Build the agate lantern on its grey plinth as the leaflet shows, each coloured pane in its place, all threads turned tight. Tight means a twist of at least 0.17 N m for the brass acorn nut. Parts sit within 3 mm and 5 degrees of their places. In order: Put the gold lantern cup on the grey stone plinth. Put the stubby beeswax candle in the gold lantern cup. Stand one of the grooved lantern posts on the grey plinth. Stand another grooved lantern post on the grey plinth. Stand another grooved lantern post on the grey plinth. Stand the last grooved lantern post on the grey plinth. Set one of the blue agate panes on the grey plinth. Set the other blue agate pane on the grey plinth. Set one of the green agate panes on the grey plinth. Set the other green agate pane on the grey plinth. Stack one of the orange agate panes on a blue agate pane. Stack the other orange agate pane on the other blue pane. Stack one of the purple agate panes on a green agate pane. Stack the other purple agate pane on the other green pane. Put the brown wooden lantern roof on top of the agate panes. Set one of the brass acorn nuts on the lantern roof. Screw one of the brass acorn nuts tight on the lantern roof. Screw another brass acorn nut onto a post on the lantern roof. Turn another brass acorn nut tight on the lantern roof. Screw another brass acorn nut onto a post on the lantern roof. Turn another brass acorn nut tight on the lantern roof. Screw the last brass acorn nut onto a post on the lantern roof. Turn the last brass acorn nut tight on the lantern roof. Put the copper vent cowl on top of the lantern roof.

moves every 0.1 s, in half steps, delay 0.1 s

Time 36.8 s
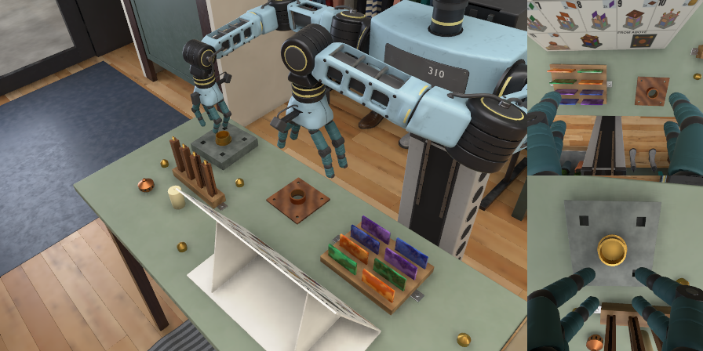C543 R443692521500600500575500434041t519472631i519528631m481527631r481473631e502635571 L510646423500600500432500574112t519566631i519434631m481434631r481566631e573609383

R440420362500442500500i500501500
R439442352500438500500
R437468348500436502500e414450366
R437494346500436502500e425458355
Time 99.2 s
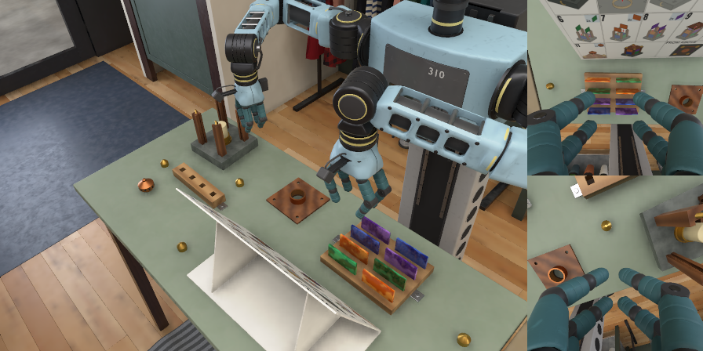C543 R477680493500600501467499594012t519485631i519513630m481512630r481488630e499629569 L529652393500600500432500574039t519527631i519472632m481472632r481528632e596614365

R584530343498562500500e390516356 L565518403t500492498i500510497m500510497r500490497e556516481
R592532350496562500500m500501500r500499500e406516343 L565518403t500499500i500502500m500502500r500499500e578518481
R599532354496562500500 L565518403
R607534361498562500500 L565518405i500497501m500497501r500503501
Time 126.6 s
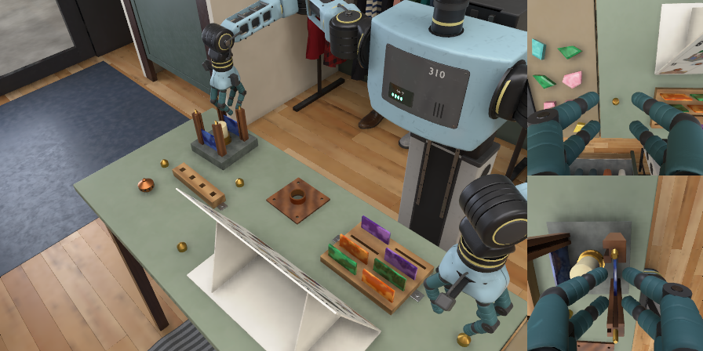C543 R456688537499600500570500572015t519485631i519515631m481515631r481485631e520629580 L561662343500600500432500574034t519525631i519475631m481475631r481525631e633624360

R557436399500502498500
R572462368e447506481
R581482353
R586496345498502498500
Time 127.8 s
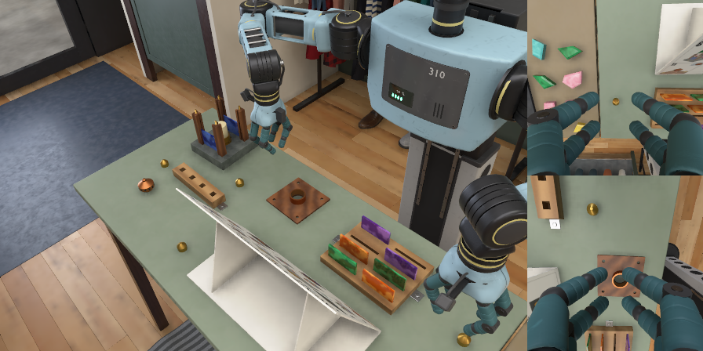C543 R490682473500600501572499569015t519485631i519515631m481515631r481485631e481632548 L561662343500600500432500574034t519525631i519475631m481475631r481525631e634624360

R590536345498502500500e457524307
R590540345
R590542345496502500500
R588542345496502500500
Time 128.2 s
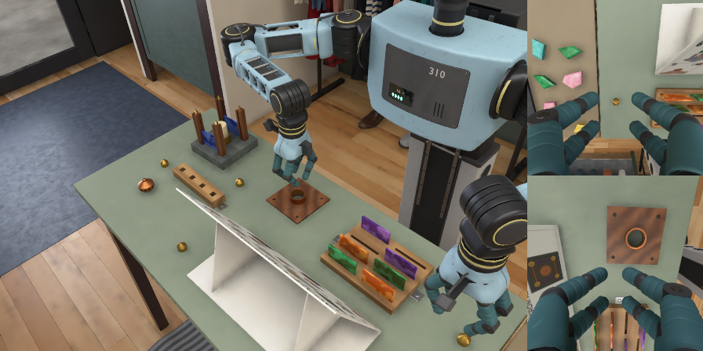C543 R503687448500600501573499569015t519485631i519515631m481515631r481485631e473635517 L561662343500600500432500574034t519525631i519475631m481475631r481525631e634624360

R588544349
R583544357496502500500
R576542368
R562534395496502500500
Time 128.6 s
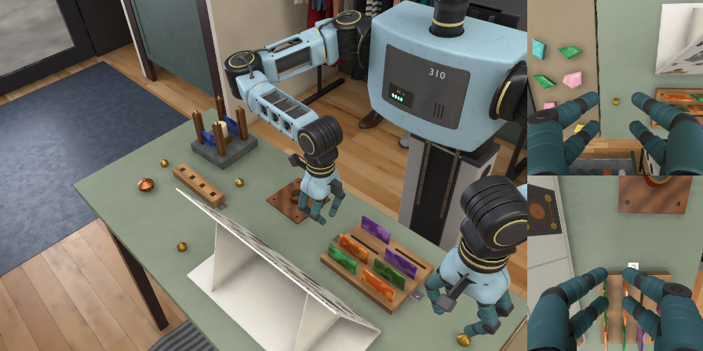C543 R517694423500600502573499568015t519485631i519515631m481515631r481485631e478640489 L561662343500600500432500574034t519525631i519475631m481475631r481525631e634624360

R545526428
R526516460
hold
R505504494
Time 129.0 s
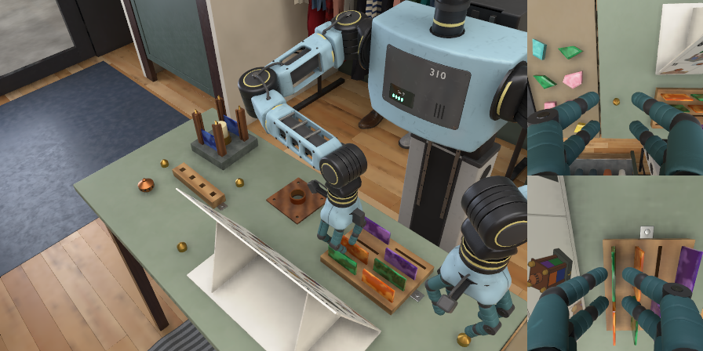C543 R525699409500600501574499567015t519485631i519515631m481515631r481485631e486642475 L561662342500600500432500574034t519525631i519475631m481475631r481525631e634624360

hold
hold
hold
hold
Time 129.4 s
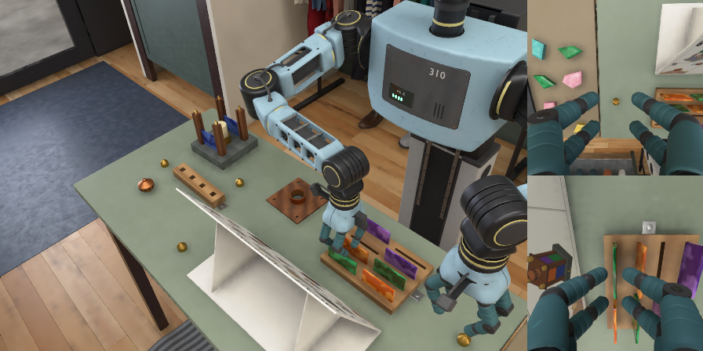C543 R525700408500600500574500567015t519485631i519515631m481515631r481485631e486642474 L561662343500600500432500574034t519525631i519475631m481475631r481525631e634624360

hold
R498498504
R497498506
hold
hold
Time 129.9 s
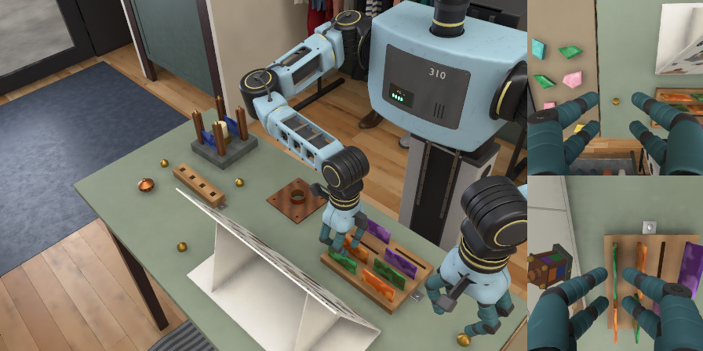C543 R525700408500600500574500567015t519485631i519515631m481515631r481485631e486642475 L561662343500600500432500574034t519525631i519475631m481475631r481525631e634624360

hold
R500510502
R500524504
R500538504
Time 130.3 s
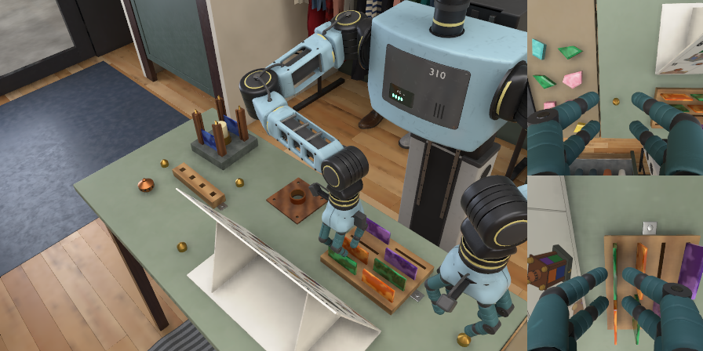C543 R525700408500600500574500567015t519485631i519515631m481515631r481485631e486642475 L561662343500600500432500574034t519525631i519475631m481475631r481525631e634624360

R500546504
R500542504
R500532502t500504500i500495500m500496500r500504500
R502520502
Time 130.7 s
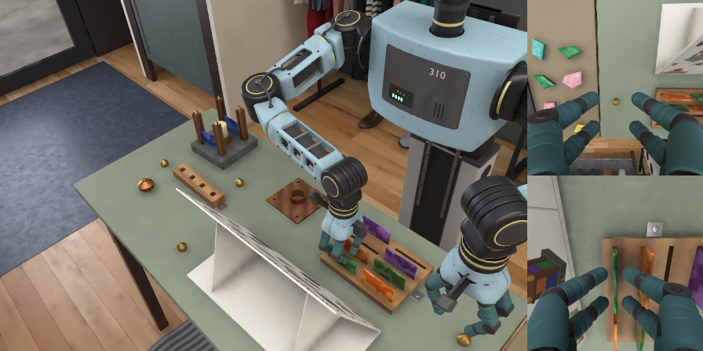C543 R525707409500600500574500567015t519485631i519515631m481515631r481485631e487645475 L561662343500600500432500574034t519525631i519475631m481475631r481525631e634624360

R502512504t500504500i500495500m500496500r500504500
R500506504t500504500i500495500m500496500r500504500
R500504504t500504500i500495500m500496500r500504500
Rt500504500i500495500m500496500r500504500
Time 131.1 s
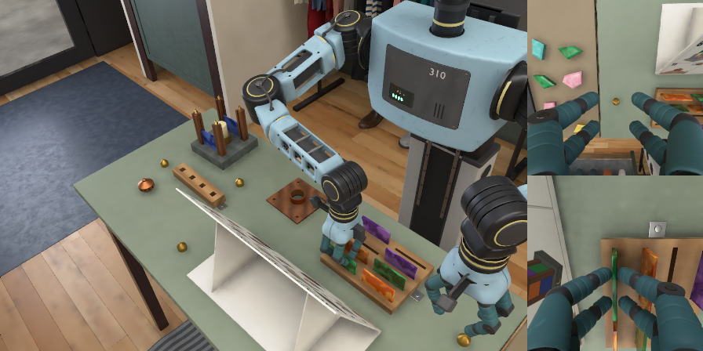C543 R525710409500600500574500567004t519490631i519510631m481511631r481489631e487647475 L561662343500600500432500574034t519525631i519475631m481475631r481525631e634624360

Rt500499500i500500499m500496500r500502500
Rt500503498i500494497m500496498r500505498
Rt500509495i500484492m500487493r500514493
R500500502t500516492i500476487m500479487r500522487
Rt500516492i500475486m500477487r500524486
hold
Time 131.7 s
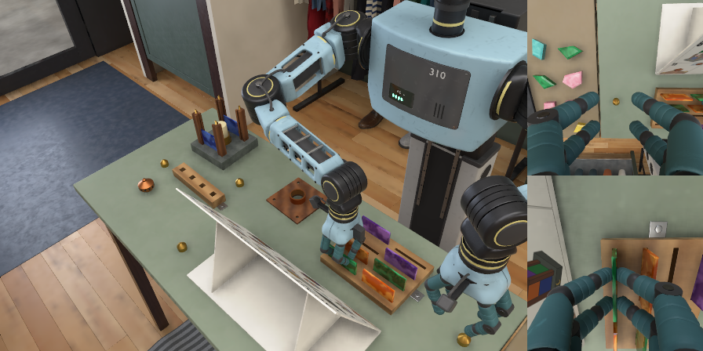C543 R525710409500600500574500567000t519492630i519507631m481508630r481492630e487647475 L561662343500600500432500574034t519525631i519475631m481475631r481525631e634624360

R500492502
R500482502
R500466502
R500452504
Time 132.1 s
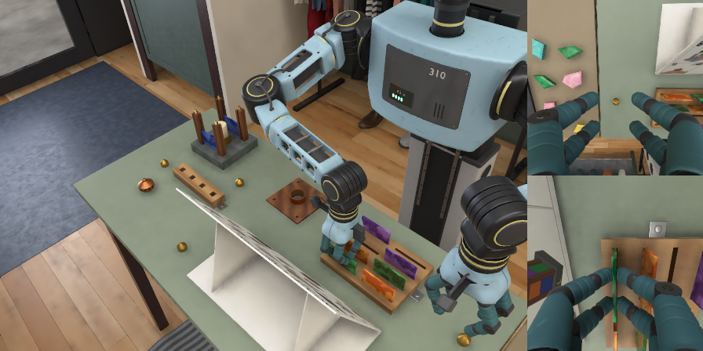C543 R525709409500600500574500567000t519492630i519507631m481507630r481492630e487646475 L561662343500600500432500574034t519525631i519475631m481475631r481525631e634624360

R497446510500502502500
R490446521500508500500
R471442550500518500500
R453438580500530500500
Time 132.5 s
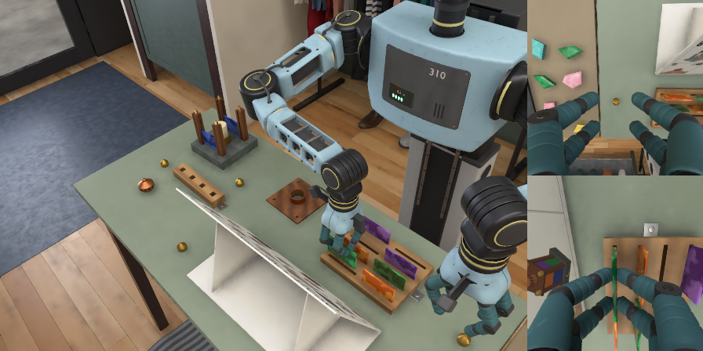C543 R524701409500600500575500566000t519492630i519507631m481507630r481492630e486643476 L561662343500600500432500574034t519525631i519475631m481475631r481525631e634624360

R434434611500542500500
R422436632502550500500
R415442645502554500500e450466654
R412446649502556500500
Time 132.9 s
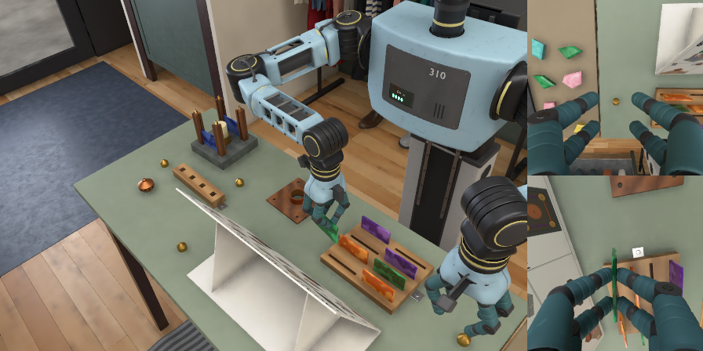C543 R515691424500600499587501550000t519492630i519507631m481507630r481492630e477639491 L561662343500600500432500574034t519525631i519475631m481475631r481525631e634624360

R412452653504558500500
R410454653504558498500
R410458655504558498500
R410460655502558498500
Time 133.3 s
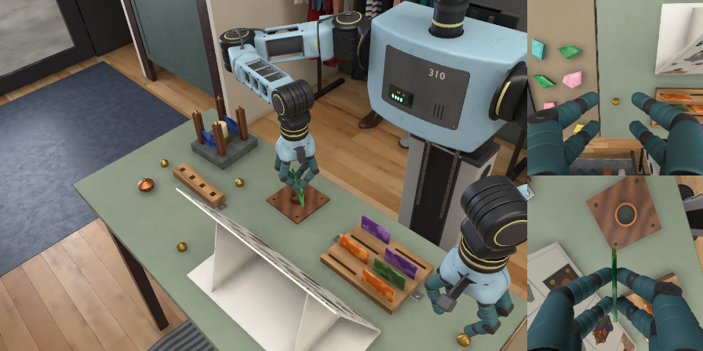C543 R501683448500600499598501521000t519492630i519507631m481507630r481492630e473634519 L561662343500600500432500574034t519525631i519475631m481475631r481525631e634624360

R410464657502560500500
R410466657504560500500
R412466657504560500500
R410468655504560500500
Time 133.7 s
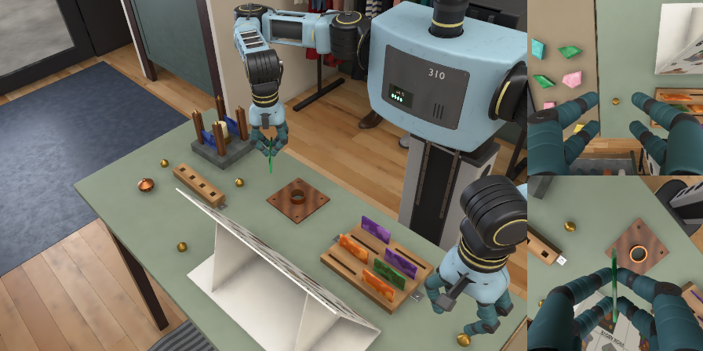C543 R486677472500600499599500489000t519492630i519507631m481507630r481492630e481631549 L561662343500600500432500574034t519525631i519475631m481475631r481525631e634624360

R410470655502560500500
R410472657502560500500
R412474655502558500500e586494568
R414476649502556500500e570498548
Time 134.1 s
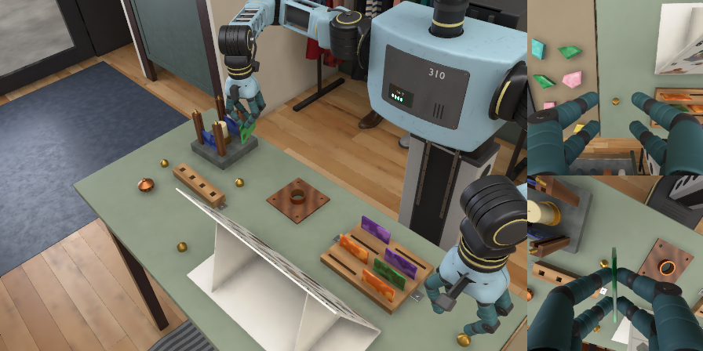C543 R469672499500600499589499453000t519492630i519507631m481507630r481492630e501628570 L561662343500600500432500574034t519525631i519475631m481475631r481525631e634624360

R429484626502548500500e551502533
R445494600502538500500
R466508563502524502500
R483520535
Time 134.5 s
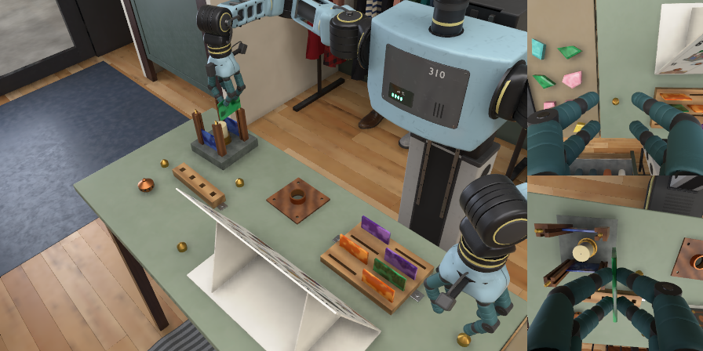C543 R459669517501600499575499434000t519492630i519507631m481507630r481492630e508628574 L561662343500600500432500574034t519525631i519475631m481475631r481525631e634624360

R495520514
hold
hold
hold
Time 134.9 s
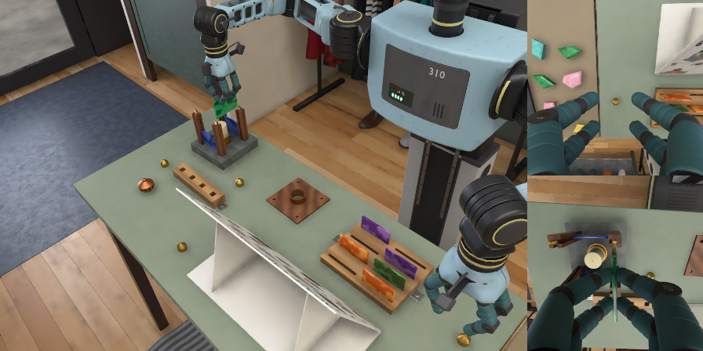C543 R456672521500600499572500430000t519492630i519507631m481507630r481492630e509628575 L561662343500600500432500574034t519525631i519475631m481475631r481525631e633624360

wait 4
R504498498
hold
hold
hold
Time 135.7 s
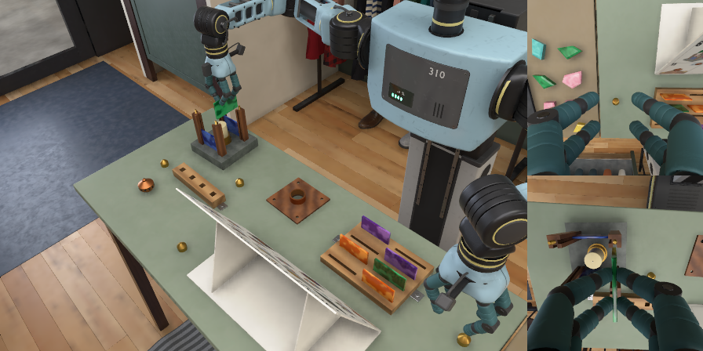C543 R456672521500600500572500430000t519492630i519507631m481507630r481492630e509628575 L561662343500600500432500574034t519525631i519475631m481475631r481525631e634624360

hold
R502500500
R502506500
R504510502
R504512502500502500500
R504514502
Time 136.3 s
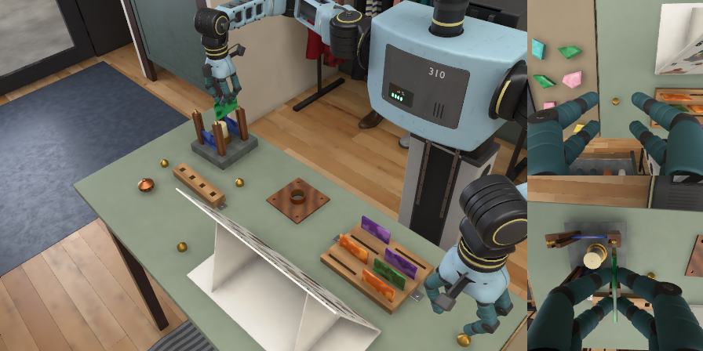C543 R456673521500600500572500430000t519492630i519507631m481507630r481492630e510628575 L561662343500600500432500574034t519525631i519475631m481475631r481525631e634624360

R504512500
R502512500
R502512500
R502510500
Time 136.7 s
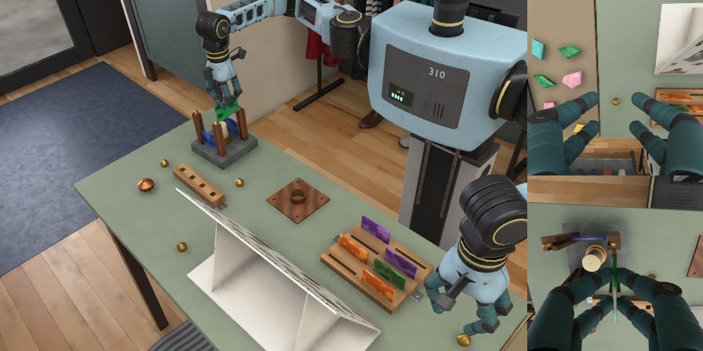C543 R457676521500600500571500430000t519492630i519507631m481507630r481492630e510628576 L561662343500600500432500574034t519525631i519475631m481475631r481525631e634624360

R502508500
hold
hold
hold
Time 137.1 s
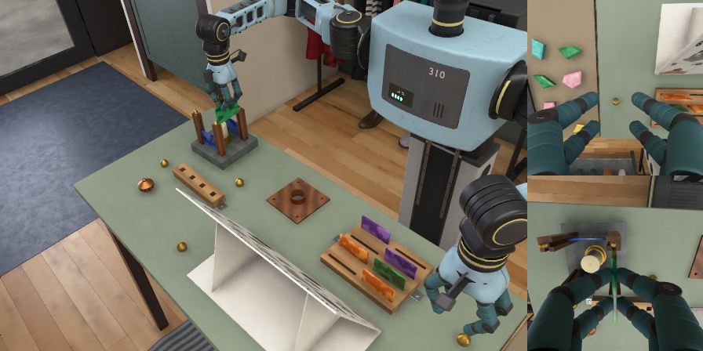C543 R457677521500600500571500430000t519492630i519507631m481507630r481492630e510628576 L561662343500600500432500574034t519525631i519475631m481475631r481525631e634624360

R502514502
R502532502
R504560502
R504582500
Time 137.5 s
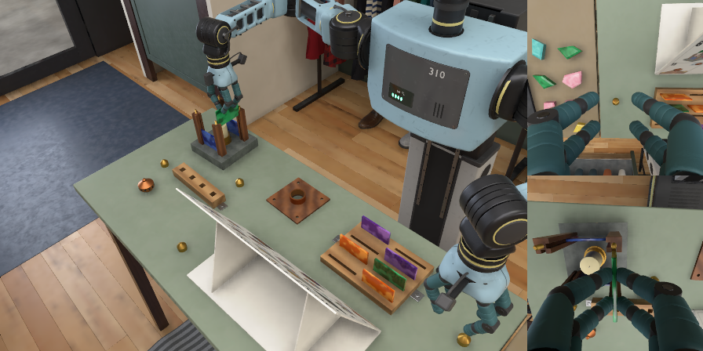C543 R457682521500600500571500430000t519492630i519507631m481507630r481492630e510628576 L561662343500600500432500574034t519525631i519475631m481475631r481525631e634624360

R504596500500500500500
R504600500e488506495
R502586500
R502568500
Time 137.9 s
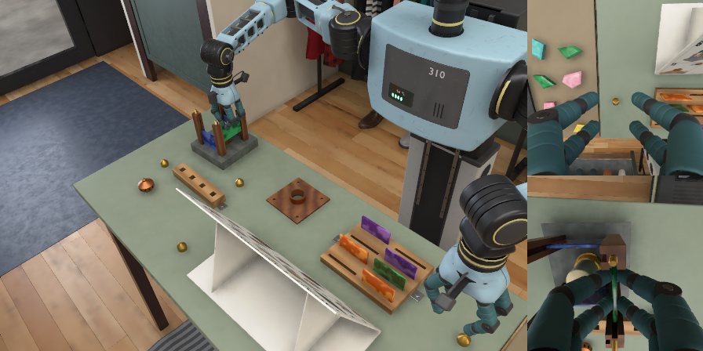C543 R457696521501600500571500430000t519492630i519507631m481507630r481492630e509627575 L561662343500600500432500574034t519525631i519475631m481475631r481525631e634624360

R502544502
R504524502
R504510500
hold
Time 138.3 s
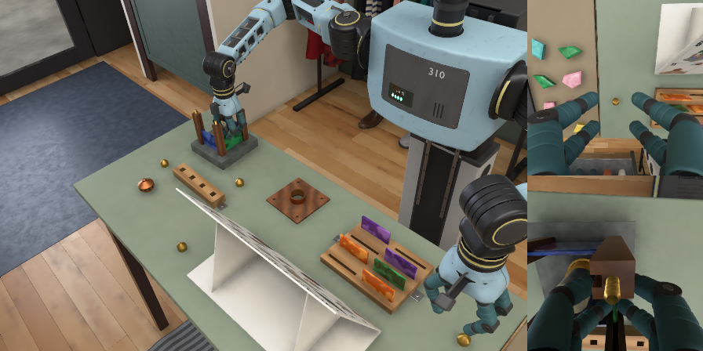C543 R457703521500600500571500430000t519492630i519507631m481507630r481492630e508628574 L561662343500600500432500574034t519525631i519475631m481475631r481525631e634624360

R502500500
Rt500514493
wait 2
R502498500t500507497i500487494m500488494r500513494
R502496500t500501500i500501500m500501500r500501500
Rt500498500i500502500m500502500r500498500
Rt500496500i500504500m500504500r500496500
